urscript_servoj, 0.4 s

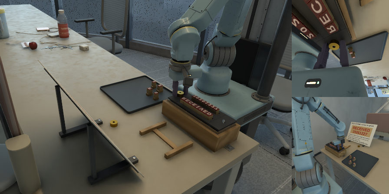R joints -59 22 -50 128 13 48 83, 411 110 835, 0 0 -100, 97 -26 0, 30. Torso joints 370. Camera 931 608 1211, -54 -69 -49, -80 59 5
servoj([-1.0301, 0.3795, -0.8785, 2.2307, 0.2260, 0.8319, 1.4545])
rq_move(150)
set_torso([0.370])

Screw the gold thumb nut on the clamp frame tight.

servoj([-0.8434, 0.3164, -0.5999, 2.2256, 0.0791, 0.7884, 0.7510])
